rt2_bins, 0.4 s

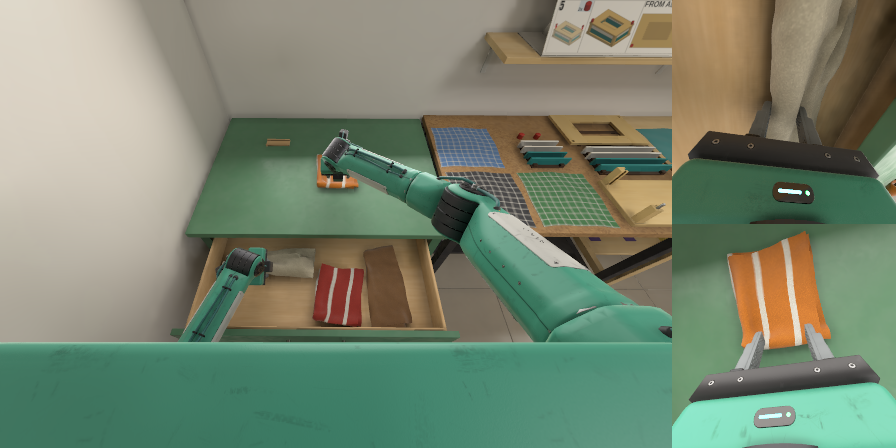R 802 -7 840, 50 -1 -87, -1 -100 0, 60. L 505 243 691, 37 0 -93, 93 -1 37, 37. Base. Head 0 55. Camera 127 1 1504, 57 0 -82, 0 -100 0

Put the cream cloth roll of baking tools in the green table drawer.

0 128 128 128 128 128 128 116 129 128 128 128 128 128 183 128 128 128 128 128
